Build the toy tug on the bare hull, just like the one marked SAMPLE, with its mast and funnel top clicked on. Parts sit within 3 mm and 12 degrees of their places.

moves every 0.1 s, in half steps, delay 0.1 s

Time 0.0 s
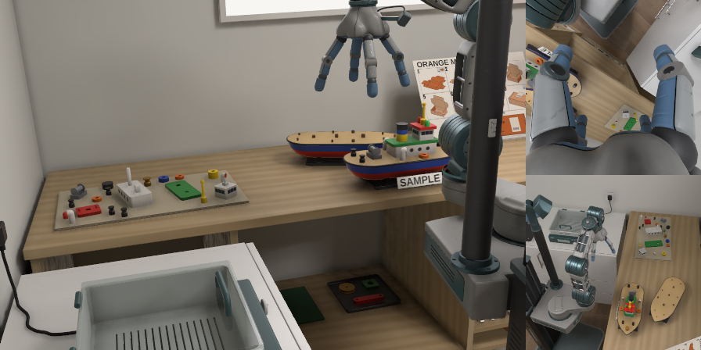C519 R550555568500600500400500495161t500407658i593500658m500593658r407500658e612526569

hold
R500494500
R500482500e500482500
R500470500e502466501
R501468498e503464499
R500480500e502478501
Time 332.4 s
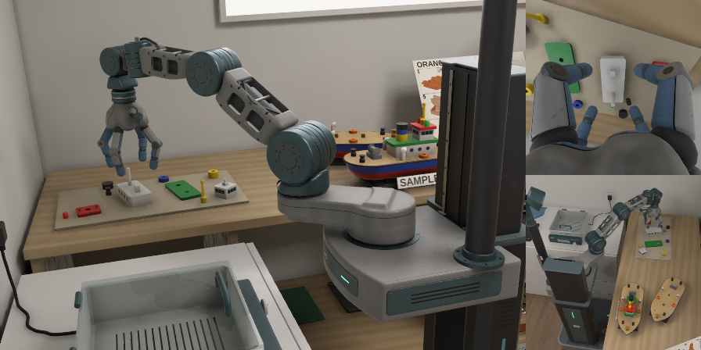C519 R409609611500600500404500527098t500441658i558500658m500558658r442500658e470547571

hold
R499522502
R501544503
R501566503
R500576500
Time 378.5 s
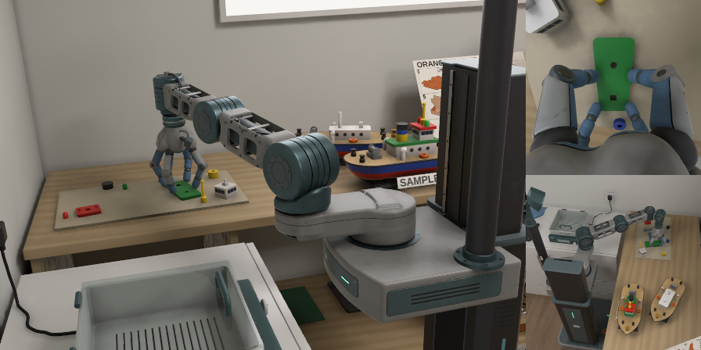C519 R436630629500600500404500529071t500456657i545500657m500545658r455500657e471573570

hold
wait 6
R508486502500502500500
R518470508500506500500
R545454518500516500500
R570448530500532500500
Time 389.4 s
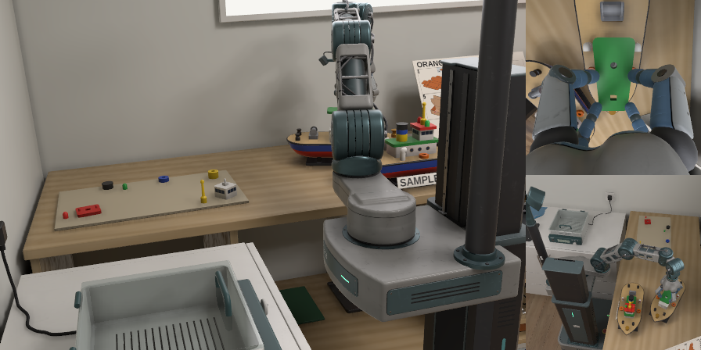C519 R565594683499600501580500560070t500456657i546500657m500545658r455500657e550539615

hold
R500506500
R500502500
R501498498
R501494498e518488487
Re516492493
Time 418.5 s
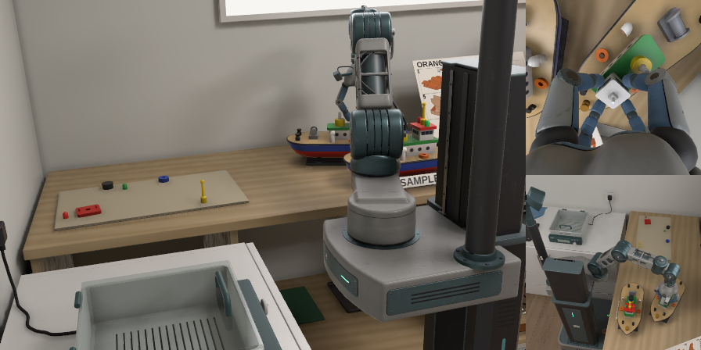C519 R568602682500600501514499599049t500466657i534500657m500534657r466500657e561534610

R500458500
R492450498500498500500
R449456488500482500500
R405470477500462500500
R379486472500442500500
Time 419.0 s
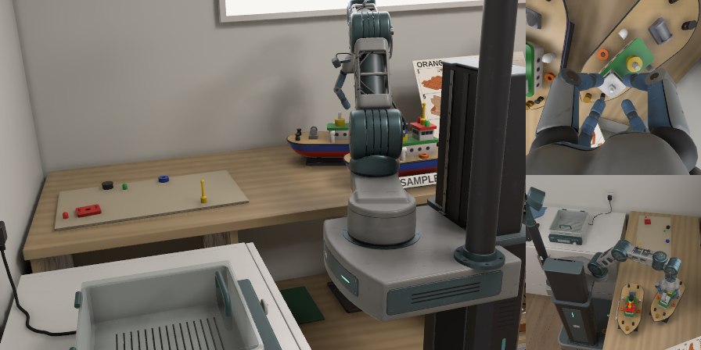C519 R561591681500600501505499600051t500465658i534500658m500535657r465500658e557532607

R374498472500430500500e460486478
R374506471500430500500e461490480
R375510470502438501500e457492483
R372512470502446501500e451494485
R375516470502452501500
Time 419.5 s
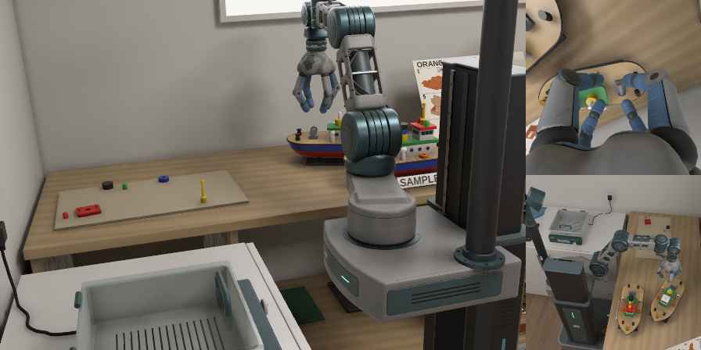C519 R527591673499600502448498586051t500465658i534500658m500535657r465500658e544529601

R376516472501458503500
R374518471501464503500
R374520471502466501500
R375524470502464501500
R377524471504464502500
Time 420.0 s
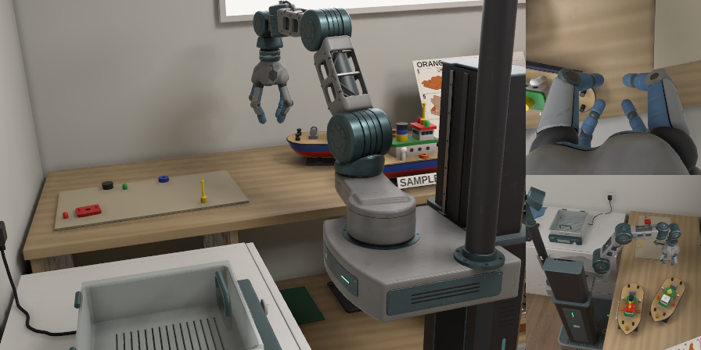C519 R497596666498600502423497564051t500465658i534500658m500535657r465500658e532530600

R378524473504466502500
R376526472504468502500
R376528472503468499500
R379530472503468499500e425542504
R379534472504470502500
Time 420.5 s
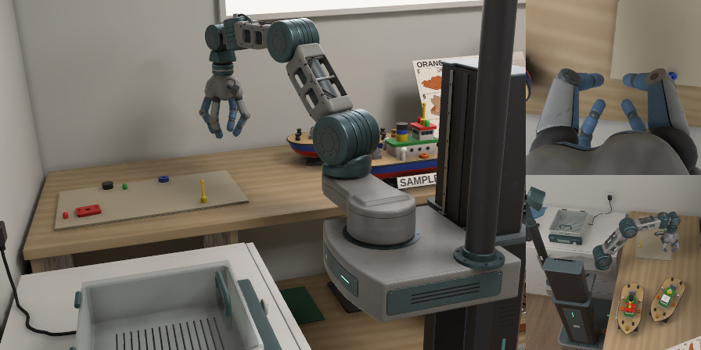C519 R460603658497600503406496533051t500465658i534500658m500535657r465500658e508539601

R380536473504470502500
R380538473504472502500
R392540477504478502500
R409538482502484501500
R434532487502490501500
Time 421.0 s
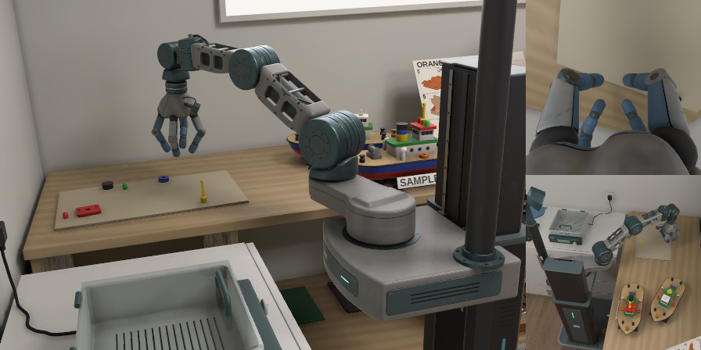C519 R430613651495600504401495509051t500465658i534500658m500535657r466500658e485556600

R455528491502494501500
R479514497
hold
hold
hold
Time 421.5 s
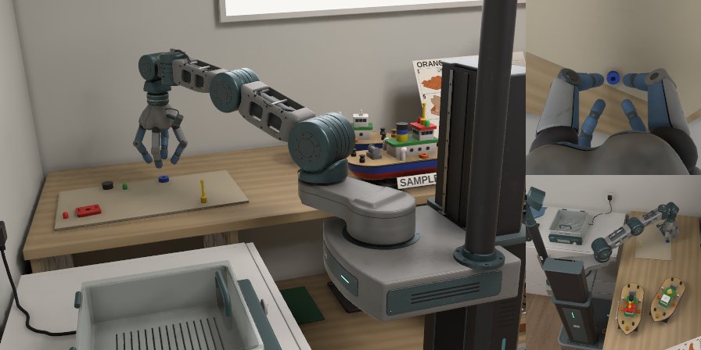C519 R421618649495600505400494505051t500465658i534500658m500535657r466500658e479563599

hold
R500514500t500506500i495500500m500496500r505500500
R500530500499500497500
R500542500497500496500t500506500i495500500m500496500r505500500
R498548499497498496500i497500500m500496500r503500500
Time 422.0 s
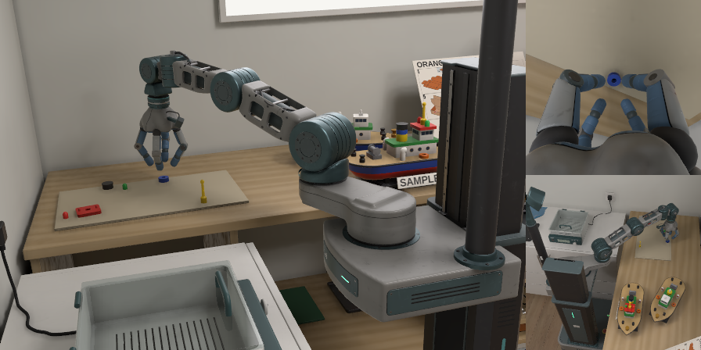C519 R422622649496600504400496505043t500470658i531500658m500532657r469500658e478564599

R501542503t500505498i493500498m500494498r507500498
R500530500t500500499i499500500m500498500r501500500e502514508
R499516497t500499500e505510507
Re503502504
Rm500500501
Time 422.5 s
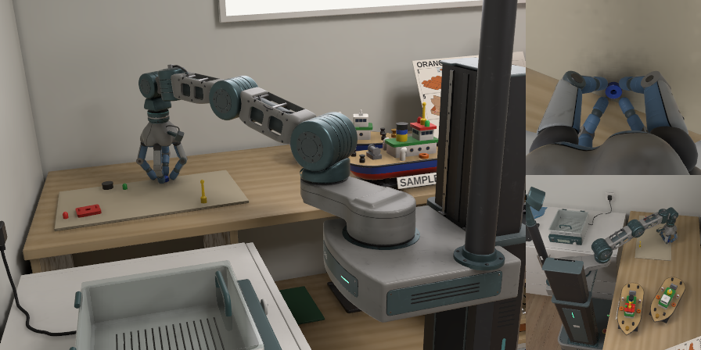C519 R422630649497600503400497505037t500472657i527500657m500528657r473500657e479567600

hold
hold
hold
Rt500512500i488500500m500488500r512500500
Rm500487500
Rt500511500i488500500m500488500r512500500
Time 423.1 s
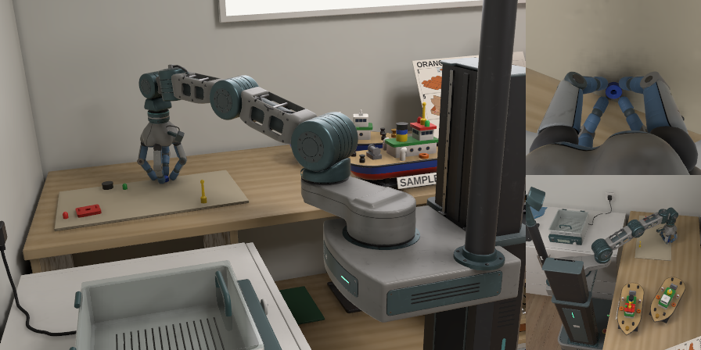C519 R421630649497600503400497504027t500477658i523500658m500524658r477500658e479567600

Rt500502498i495500497m500494497r504500497
Rt500506495i489500493m500488492r510500493
Rt500510493i484500490m500483489r515500490
Ri485500492m500484491r515500492
Rt500509496r514500493
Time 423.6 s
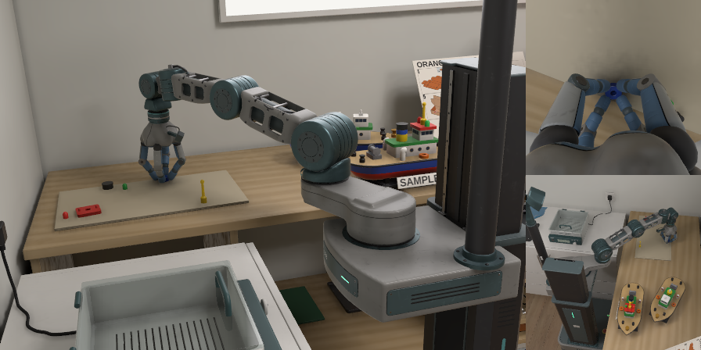C519 R421630649497600503400497504022t500480657i521500657m500521657r479500657e479567600

hold
hold
R507484504500502500500
R518468505
R542458512500506500500
R565456518498510499500
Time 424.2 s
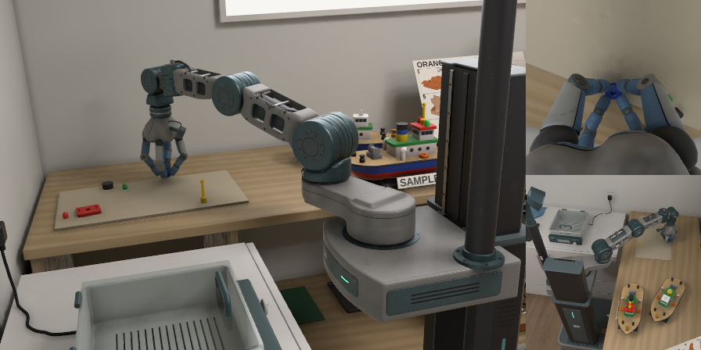C519 R424626650497600503400497506022t500480657i521500657m500521657r479500657e480565601

R589452524498514499500
R602450527500516500500
R609450526500516500500
R613454528498518499500
R612458530498518499500
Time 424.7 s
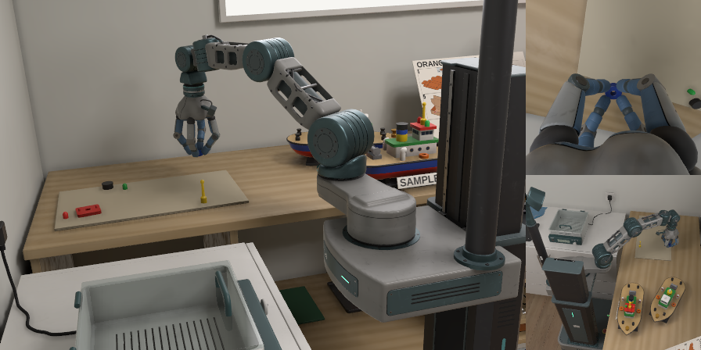C519 R450613657497600504402497519022t500480657i521500657m500521657r479500657e499546602

R613460531498520499500
R613462531498520499500
R613464531498520499500
R613464531498520499500
R613466531498522499500e565482502
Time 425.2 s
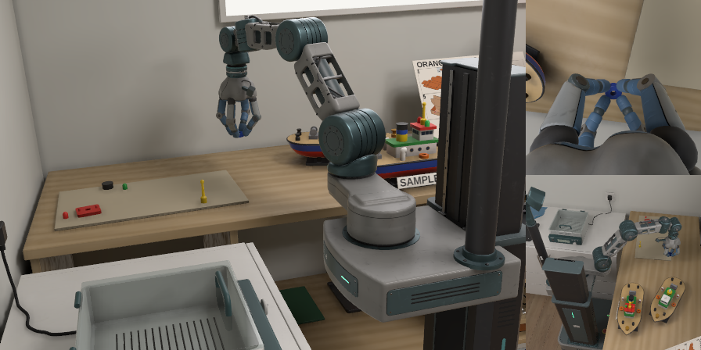C519 R480603665498600504407497537022t500480657i521500657m500521657r479500657e519535602

R613468531500522500500e564486504
R615470532501522498500e560490503
R616472530499522497500
R614474529498522499500
R615476532500524500500
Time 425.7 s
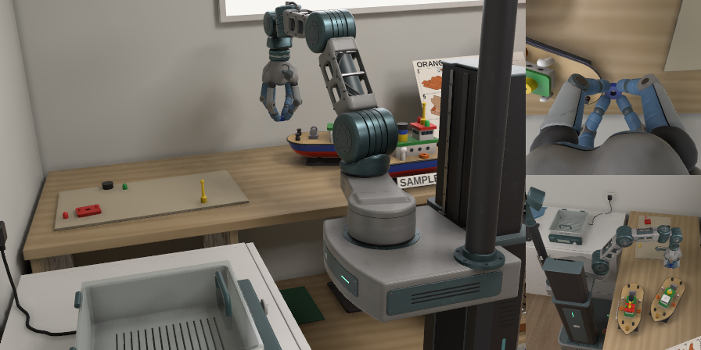C519 R511595673499600504417497555022t500480657i521500657m500521657r479500657e536531603

R617478533500524500500
R616484530500522500500
R612490530500522500500
R600496526501520498500
R583504523501516498500
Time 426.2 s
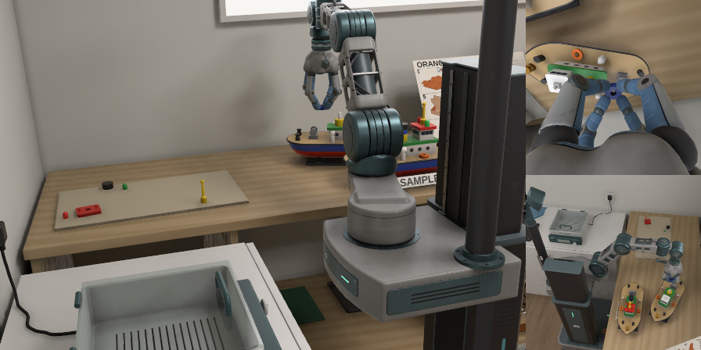C519 R544590682500600504432497573022t500480657i521500657m500521657r479500657e552533608

R556512515500510500500e530510512
R532518508500506500500e526506507
R514512503e511502501
Re501500498
hold
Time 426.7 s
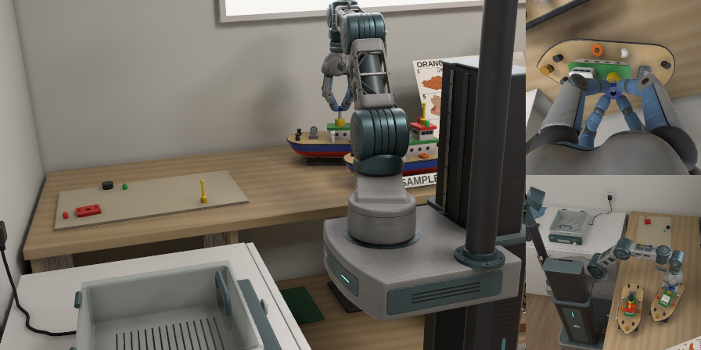C519 R553593684500600504435497576022t500480657i521500657m500521657r479500657e556534610

hold
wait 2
R501502498
R502504496502500501500
R501504498
R501506498
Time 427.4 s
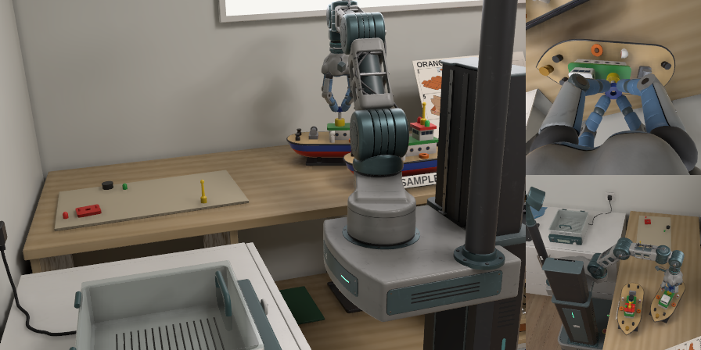C519 R553594684500600505436496576022t500480657i521500657m500521657r479500657e557534609

R500508500
R500508500
R500508500
R500508500
hold
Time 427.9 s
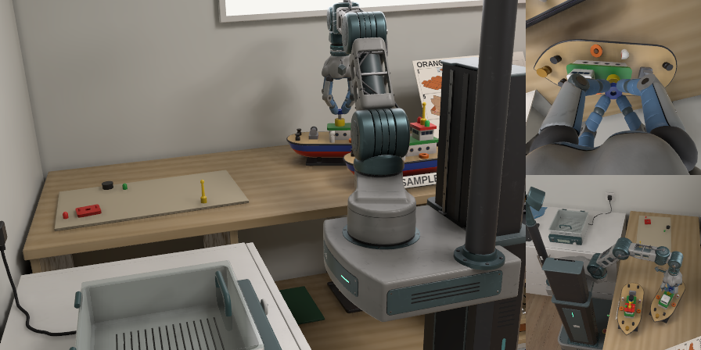C519 R553596684500600505436496576022t500480657i521500657m500521657r479500657e557533609

hold
hold
R500508500t500508497i485499492r513499494
R500516500
R500518500
R500514500
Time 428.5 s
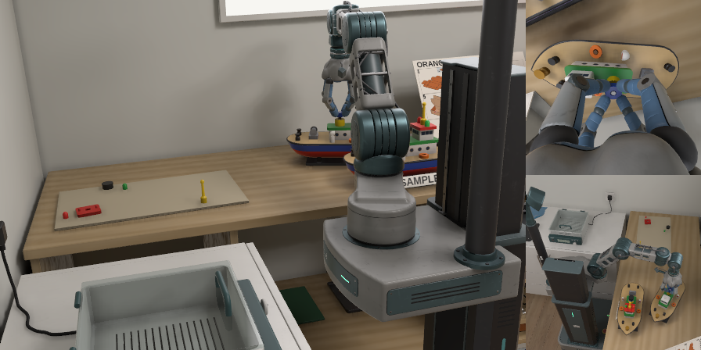C519 R553598684500600505436496576022t500479657i521500657m500521657r479500657e557533609

hold
hold
Rt500506497i489499494m500488494r510499495
Rt500502499i496500498m500496498r503500498
Rt500499500i501500500m500501500r499500500
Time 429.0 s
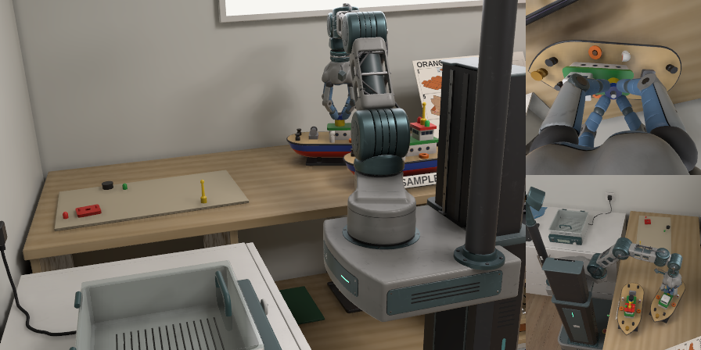C519 R553599684500600505436496576023t500479657i521500657m500521657r479500657e557533609

Rt500497500i503500500m500503500r497500500
Rt500495500i504500500m500504500r496500500
hold
Rm500503500
R500500500i502500500r498500500
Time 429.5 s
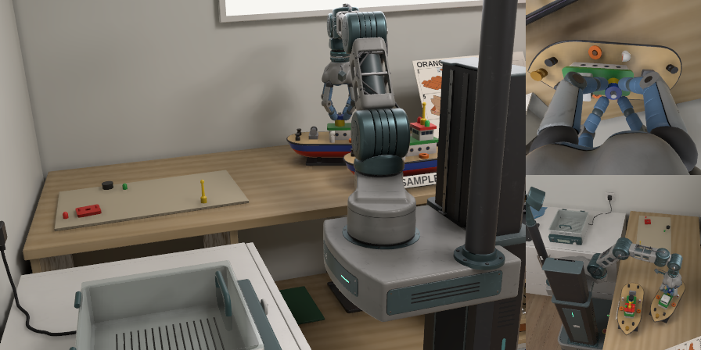C519 R553600684500600505436496576034t500474657i526500657m500526657r474500657e557533609

hold
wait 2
R498488499t500499500
R496476498
R486462497500498500500
R468456492500494500500
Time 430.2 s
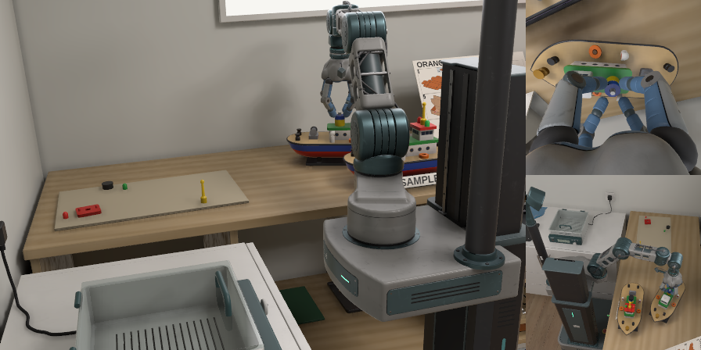C519 R552596684500600505435496576035t500473657i527500657m500527657r473500657e557533609

R430462482500488500500
R395476474504482502500
R379488470505478503500
R380496468506478506500
R380502470506478506500
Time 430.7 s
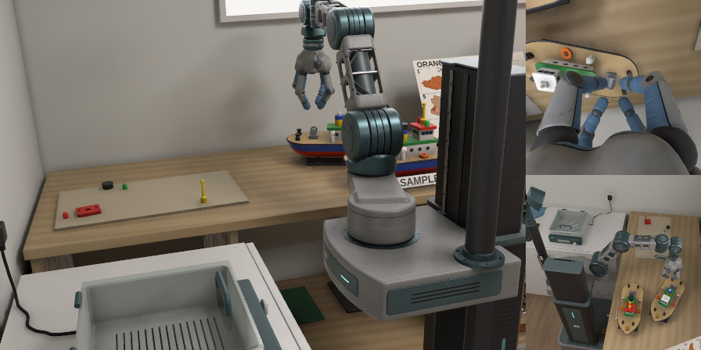C519 R529589678497600508425493566035t500473657i527500657m500527657r473500657e548530604

R378506469508478507500e466494479
R378510469508478507500
R382512469508478507500
R380514468508478507500
R378516469511480506500
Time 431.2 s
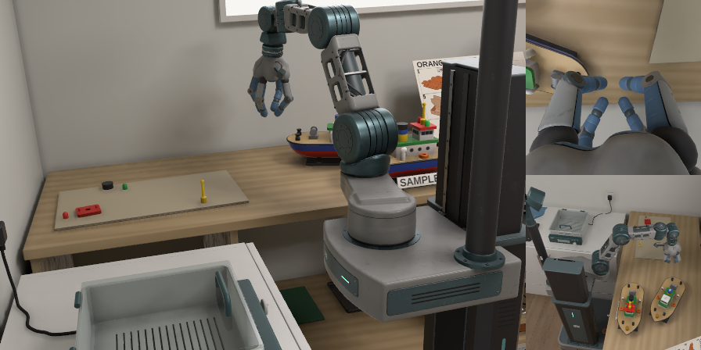C519 R496591670490599513414485549035t500473657i527500657m500527657r473500657e537528598

R382518469511482506500
R382520469510484508500
R381520471510488508500
R381522471510490508500e447514493
R380522470510492508500e444516494
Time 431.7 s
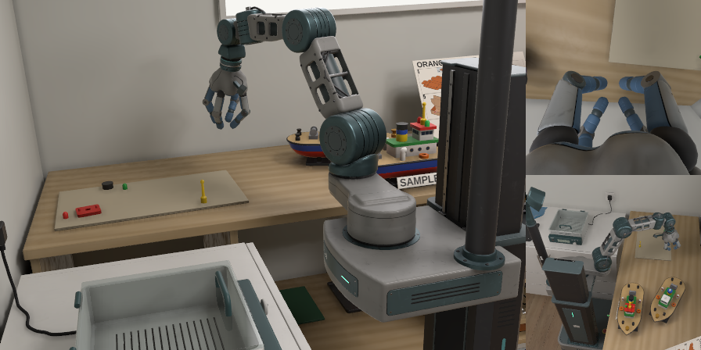C519 R464597662482596520409476534035t500473657i527500657m500527657r473500657e523529594

R382524469510492508500e438518493
R382526469510492508500
R382528469511494506500
R383528472510494508500
R381530471510494508500
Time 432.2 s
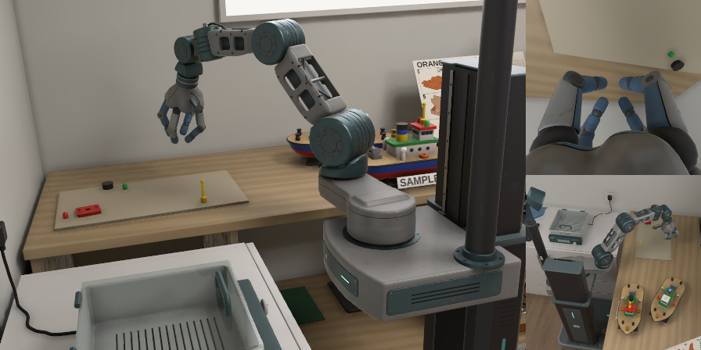C519 R432604654475593526408469525035t500473657i527500657m500527657r473500657e505535592

R383532472510496508500
R383534472510496508500
R386538471509496505500
R389540473509496505500
R399538476507494504500
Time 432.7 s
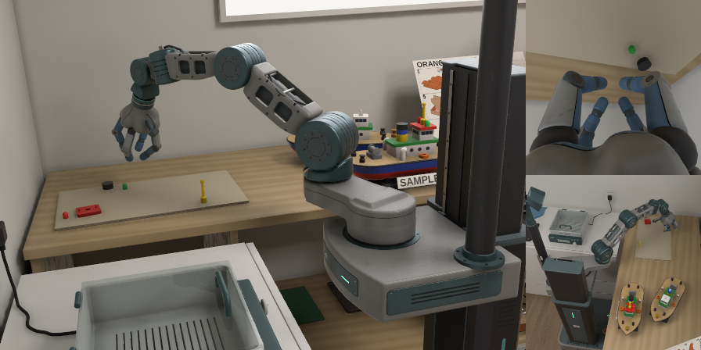C519 R397614646469590531409462518035t500473657i527500657m500527657r473500657e478551587

R414534482506494501500
R436530487504496500500
R456526489503496499500
R479512497
R493504501
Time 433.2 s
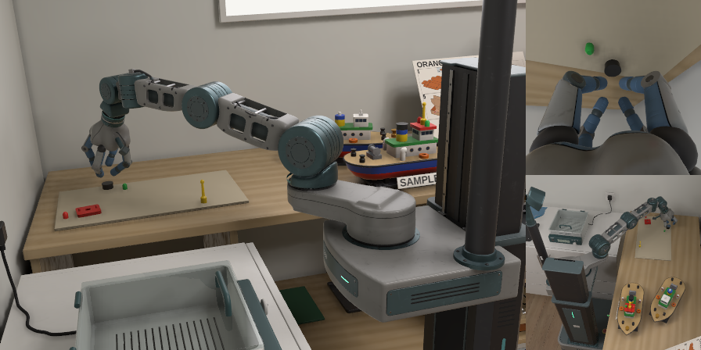C519 R382621642468589532408462513035t500473657i527500657m500527657r473500657e464567583

hold
hold
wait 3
Ri494500501r491500501
Ri488500496
Ri486500494r491500500
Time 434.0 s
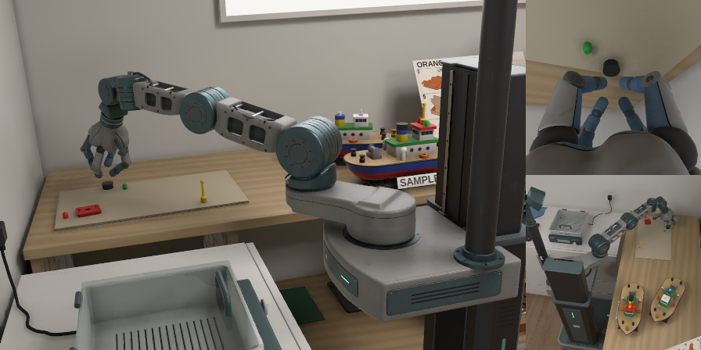C519 R382621642467589533409462513035t500473657i524500657m500527657r470500657e463570582

Ri486500494
Ri487500493r498500500
Ri487500492
Ri488500492
Ri488500491
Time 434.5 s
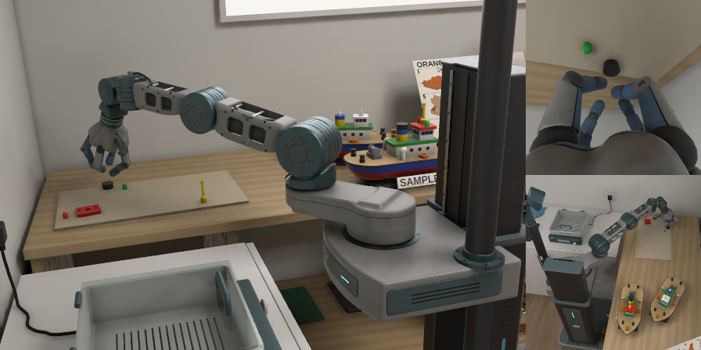C519 R382621642467589533409462513035t500473657i504500647m500527657r463500658e463570582

Ri489500491
Ri489500490
Ri490500490
Ri490500490
Rt500509501i491500489m500494501r507500501
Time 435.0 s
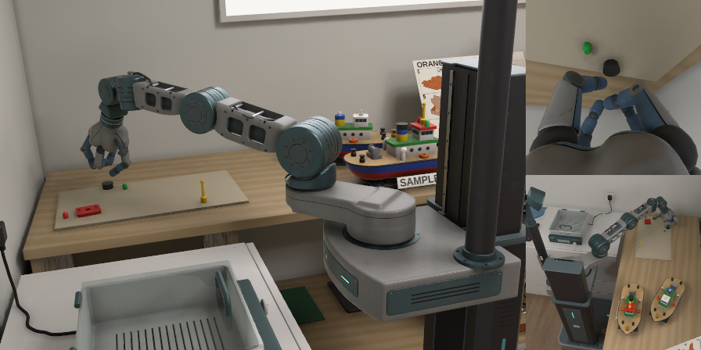C519 R382621642467589533409462513035t500473657i489500635m500527657r463500658e463570582

Rt500511500i491500489r506500502
Rt500515497i492500489m500494501r506500501
Rt500517493i495500490m500494500r506500501
Rt500517492m500493499r506500501
Rt500516493i499500494m500494499r506500501
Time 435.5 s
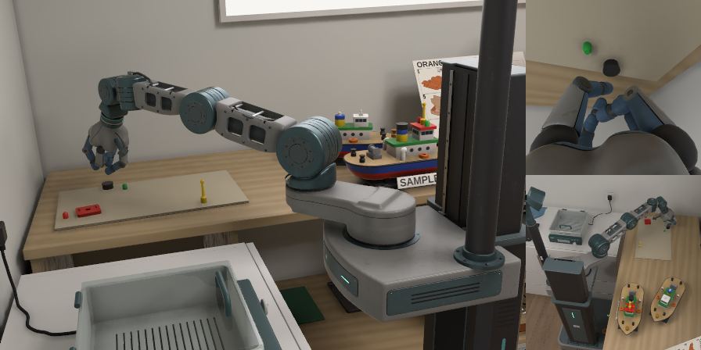C519 R382621642467589533409462513013t500489655i477500620m500520659r470500659e463570582

Rt500514493i499500494r507500500
Ri499500495m500498500r509500499
Ri499500495r510500498
Ri500500495r508500498
Ri500500494
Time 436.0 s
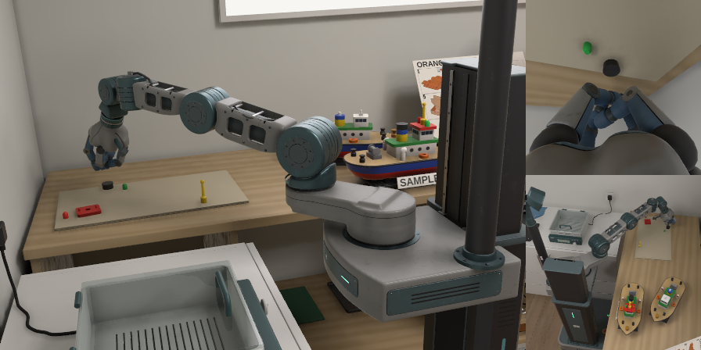C519 R382621642467589533409462513000t500506647i476500612m500517659r481500659e463570582

Ri500500495
Ri500500494
R500502500i500500495
R500514500i500500495
R500526500i501500495
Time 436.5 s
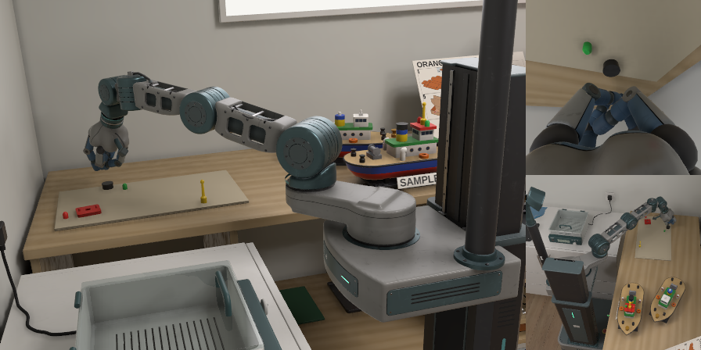C519 R382622642467589533409462513000t500506647i476500603m500518659r486500658e463570582

R499530502
R500530500e507506508
R500532500
R502530501
R504520493
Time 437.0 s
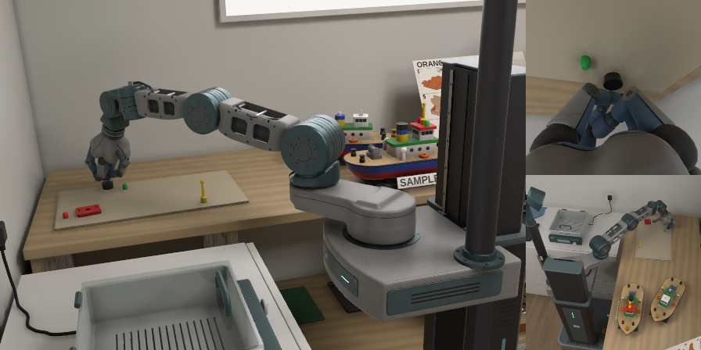C519 R382630643468589533409462513000t500506647i476500599m500518659r486500658e464571584

R507506483
R514504478t500503499
R517502473t500503498
R522502469r502500499
R524502465t500501499
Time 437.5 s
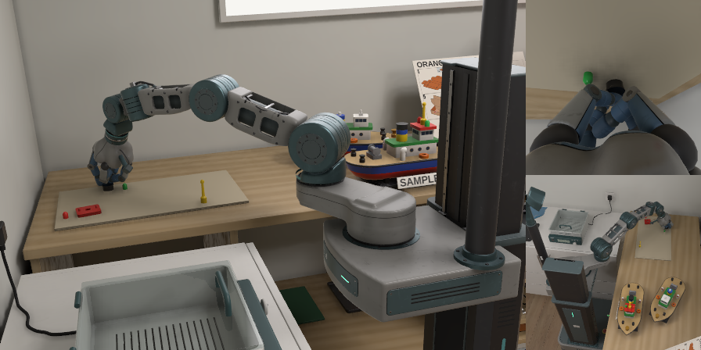C519 R385631637467588533409461513000t500509645i477500599m500519660r486500658e470561583

R523500467r503500499
R521500466t500499500r503500498
R521502466r503500498
R523502467
R523500467
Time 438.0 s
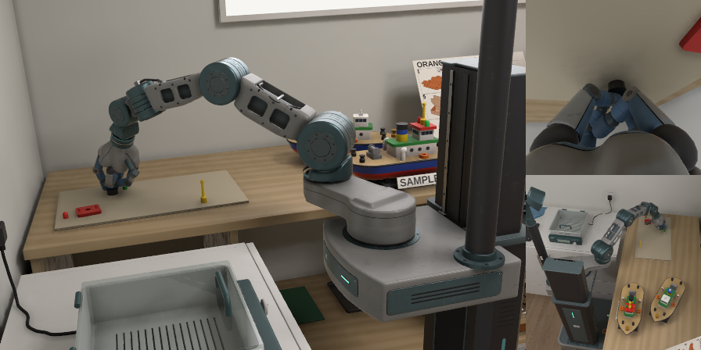C519 R391631629467588533409461513000t500509645i477500599m500519660r487500657e475554580

R523500467t500500501r501500500e526482489
R521502466m500494498r500500501
R523502467t500501501m500494497r499500501
R520502468t500500502m500494498
R518502471
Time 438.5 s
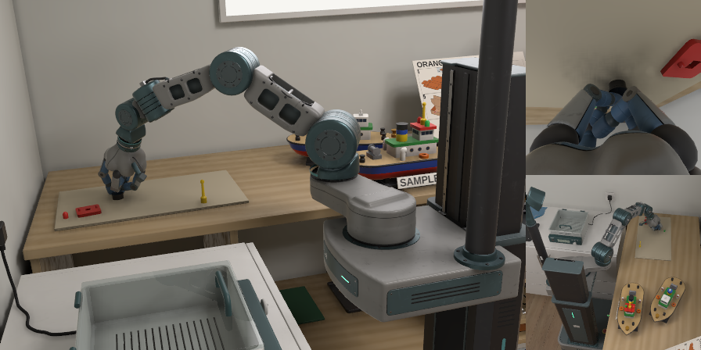C519 R397631619467588533409461513000t500509646i477500599m500519660r487500657e482547576

R515502476t500499501m500494498
R511502483t500498500
R506502490t500497499m500494497
Rt500497499
R499502502t500498499
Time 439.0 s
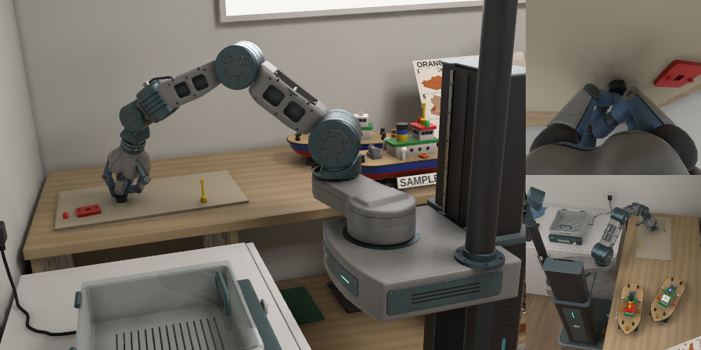C519 R400631615467589533409461513000t500508645i477500599m500518659r487500658e484544575

R498502504t500499500
Rt500501501
R501498503t500502503
R498488503t500505502
R498478504t500502502
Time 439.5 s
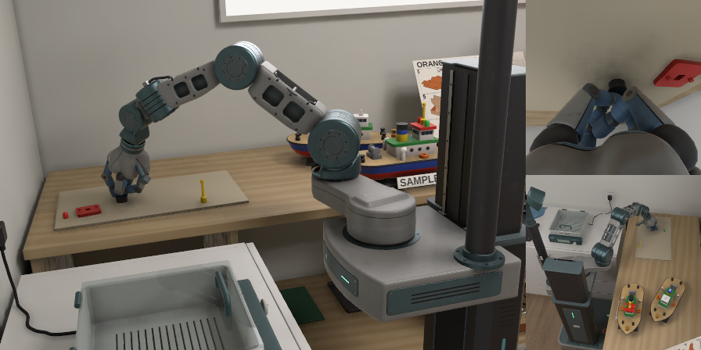C519 R400631615468589533409462513000t500508646i477500599m500519659r487500658e483544575

R496468503t500500499
R498468504
R498480504
hold
hold
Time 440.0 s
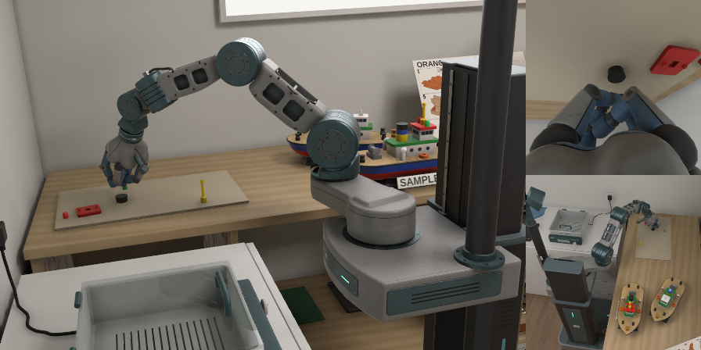C519 R399625616467589533409462513000t500509646i477500599m500519660r486500658e484542574

hold
R499482497498500499500t500483509i509500528m500501498r494500500
R500464496494500494500t500470512i543500558m500503498r491500500
R498448495482504483500t500473510i541500553
R497446494469506474500t500484505i534500531r496500500
R494460494466506470500t500494501i520500511
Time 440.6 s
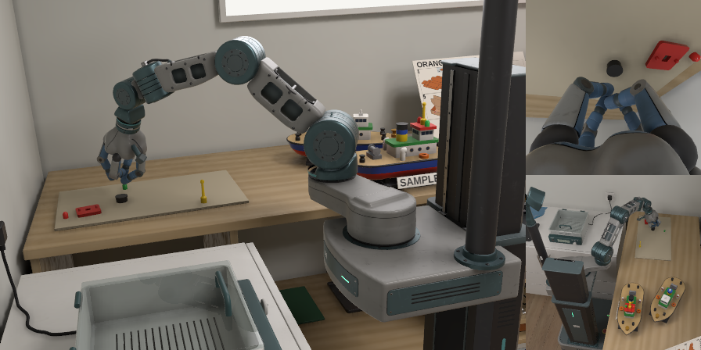C519 R399617615475594525406470518021t500481657i509500651m500521658r479500658e480544575

R497478496470504472500
R498492495474502477500t500499500i505500503
R499512493482500483500
R501524494490500490500e459548491
R501518498497500494500e477524487
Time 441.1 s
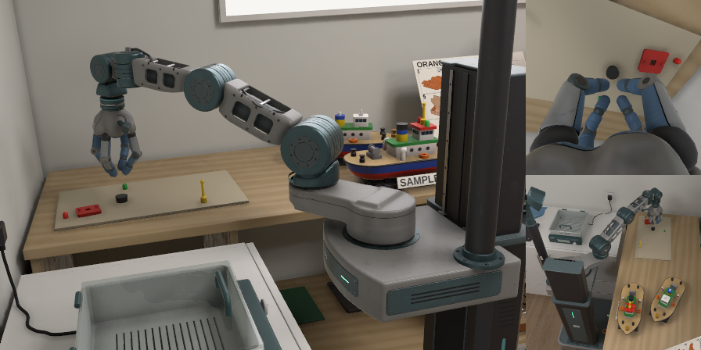C519 R399613613495600504403494524025t500478658i522500657m500522658r478500658e466558578

R499508497499500497500
R503502499
hold
hold
hold
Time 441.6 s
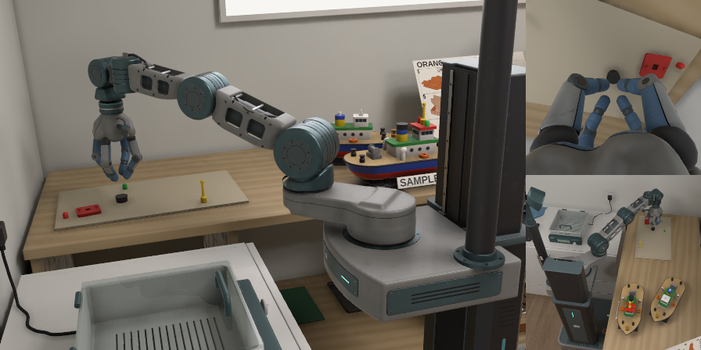C519 R399615612497600502403497524025t500478658i522500658m500522658r478500658e463560576

hold
R500514500
R498530499499500497500e497506501
R500544500497500496500e496510503
R499548497497500496500e496514503
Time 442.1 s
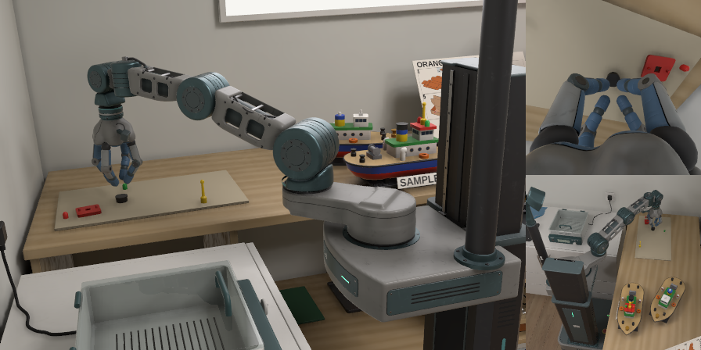C519 R399621612499600501403499524025t500478658i522500658m500522658r478500658e462561576

R498542499e496510503
R500530500e498500499
R500516500
R500504500
hold
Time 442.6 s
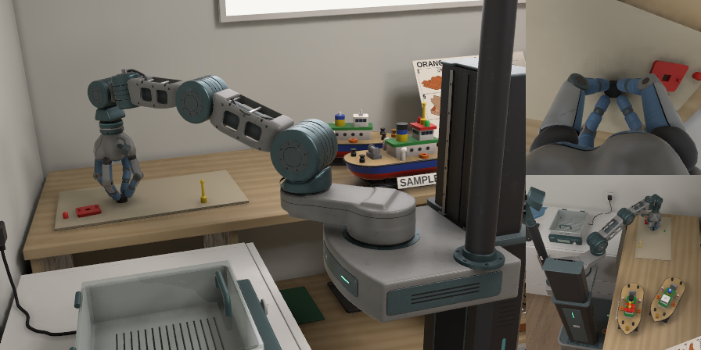C519 R399628612500600500403500524025t500478658i522500658m500522658r478500658e462562576

hold
hold
Rt500505500i495500500m500495500r505500500
hold
Rt500506500i495500500m500495500r505500500
Rt500506500i494500500m500494500r506500500
